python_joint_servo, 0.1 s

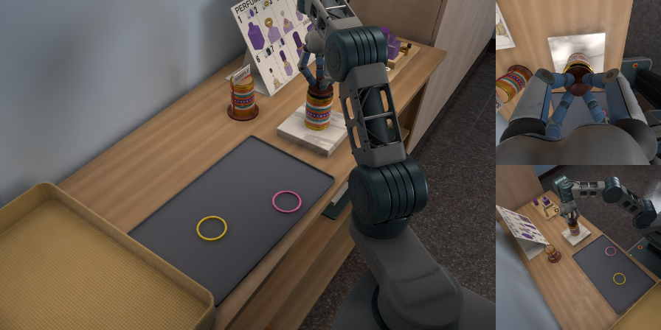R joints 37 1 39 51 57 90 135, 507 -418 183, 0 0 -100, -64 77 0, 26, tips 0 -23 158, 23 0 157, 0 23 158, -23 0 158. Torso joints 513. Base. Camera 56 508 843, 44 -57 -69, -81 -59 -2
arm.servo_j([0.644, 0.009, 0.672, 0.894, 1.003, 1.577, 2.357])
arm.gripper.move(0.026)
arm.move_thumb(0.000, -0.023, 0.158)
arm.move_index(0.023, 0.000, 0.157)
arm.move_middle(0.000, 0.023, 0.158)
arm.move_ring(-0.023, 0.000, 0.158)
torso.move(0.513)
base.move(0.000, 0.000, 0.000)

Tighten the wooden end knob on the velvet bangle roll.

arm.servo_j([0.644, 0.009, 0.672, 0.896, 1.001, 1.575, 2.358])
arm.gripper.move(0.032)
arm.move_thumb(0.000, -0.027, 0.157)
arm.move_index(0.027, 0.000, 0.156)
arm.move_middle(0.000, 0.027, 0.157)
arm.move_ring(-0.027, 0.000, 0.157)
